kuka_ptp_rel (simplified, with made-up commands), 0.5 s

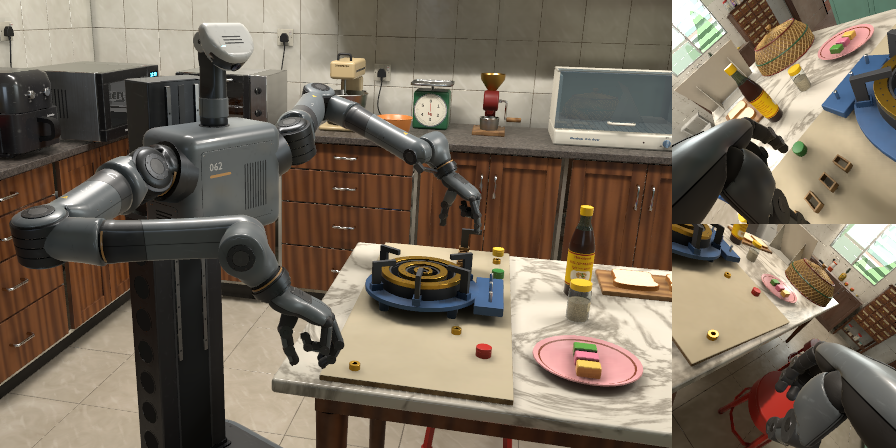R joints 32 78 -31 116 85 -56 -4, 564 -250 123, 0 0 -100, 71 70 0, 30, tips 17 23 123, 26 70 125, 6 70 124, -13 40 66. L joints 91 142 -113 128 84 -36 16, 383 554 136, 0 -1 -100, -98 -18 0, 56, tips 17 3 124, 28 -96 125, 6 -44 75, -13 -40 67. Torso joints 559. Base. Camera 1270 -1042 681, -61 74 -29, 77 64 2

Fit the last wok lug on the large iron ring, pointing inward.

R: GRIP(30.7)
L: PTP_REL {A1 -4.83, A2 -2.75, A3 -2.57, A4 -12.46, A5 -5.65, A6 4.43, A7 14.84}
